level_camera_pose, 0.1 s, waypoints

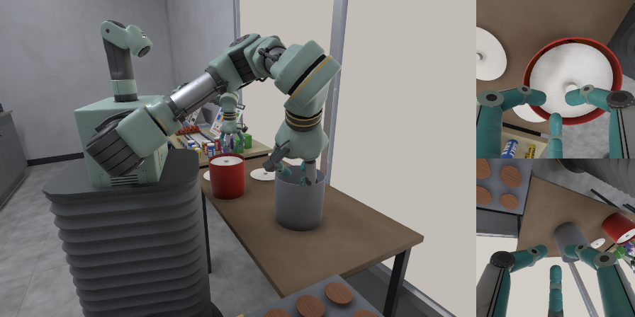R 122 224 511, 10 87 49, -27 -45 85, 28, tips 0 -22 146, 19 11 147, -19 11 147. L -47 382 1157, -1 100 0, -20 0 -98, 29, tips 0 22 133, 19 -11 133, -20 -11 132. Base. Camera 589, -1 34 94, 100 3 0
R531556378510587549473455585028t500500500i500500500m500500500 L488596539499600500480500402029t500500500i500500500m500500500 B500500500

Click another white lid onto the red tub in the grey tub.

R530556378509586549473454585029 L504601553498600500486500401030m500499500
